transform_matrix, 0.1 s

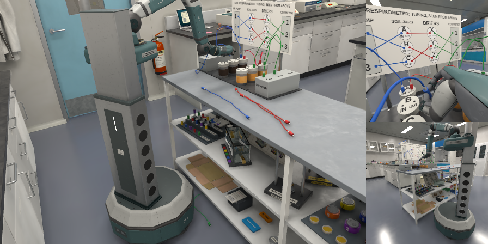R 645 -249 957, 78 16 -60, 36 -90 23, 1, tips 17 35 105, 18 57 108, 6 45 63. Base. Camera -1040 -1136 1437, 71 55 -44, 58 -81 -8
matrix: 0.508 0.361 0.782 0.645 0.397 -0.904 0.159 -0.249 0.764 0.229 -0.603 0.957; gripper: 0.001; thumb: 0.017 0.035 0.105; index: 0.018 0.057 0.108; middle: 0.006 0.045 0.063
base: 0.000 0.000 0.000

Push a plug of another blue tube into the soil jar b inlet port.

matrix: 0.462 0.341 0.818 0.678 0.319 -0.925 0.206 -0.242 0.827 0.166 -0.537 0.957; gripper: 0.000; thumb: 0.019 0.050 0.098; index: 0.022 0.042 0.098
